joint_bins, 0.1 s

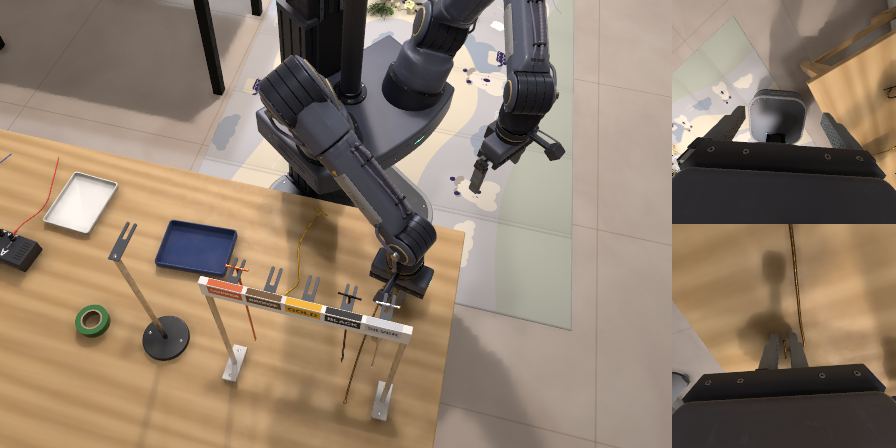R joints 17 28 12 97 -32 56 76, 482 -314 797, 0 0 -100, -91 -41 0, 14. L joints -39 34 -3 84 -15 74 42, 445 -25 932, 0 0 -100, 0 -100 0, 110. Torso joints 381. Camera 766 -743 1871, -39 35 -85, 64 77 3

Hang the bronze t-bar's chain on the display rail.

128 128 128 128 128 128 128 33 128 128 128 128 128 128 128 255 128
